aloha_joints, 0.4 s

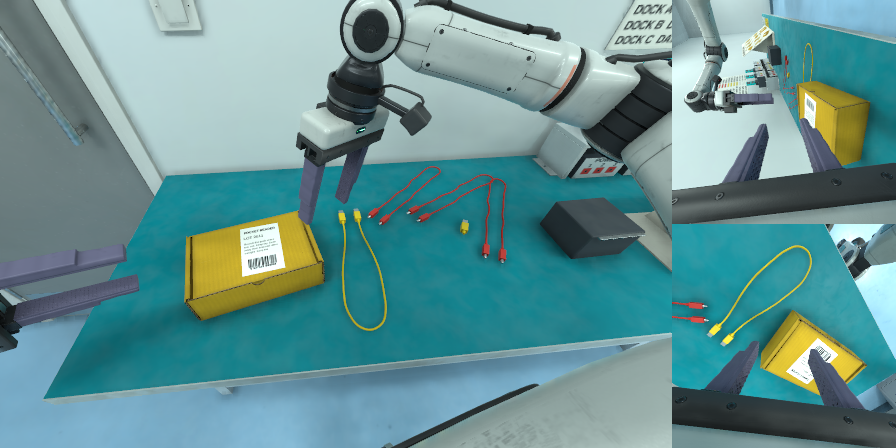R joints 93 41 -79 100 96 -90 34, 481 -130 171, 9 20 -98, -45 88 14, 78. L joints 107 75 -129 107 2 48 160, 436 166 184, 17 -96 -21, -3 21 -98, 50. Torso joints 316. Base. Head -20 46. Camera 146 -28 486, 65 -24 -72, -34 -94 0
[1.869, 1.314, -2.252, 1.863, 0.027, 0.840, 2.793, 0.39, 1.631, 0.708, -1.385, 1.753, 1.682, -1.564, 0.602, 0.61, 0.316, 0.000, 0.000, 0.000, -0.350, 0.804]

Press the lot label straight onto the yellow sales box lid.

[1.874, 1.315, -2.253, 1.865, 0.025, 0.841, 2.798, 0.39, 1.637, 0.476, -1.446, 1.580, 1.649, -1.599, 0.208, 0.61, 0.314, 0.000, 0.000, 0.000, -0.349, 0.804]
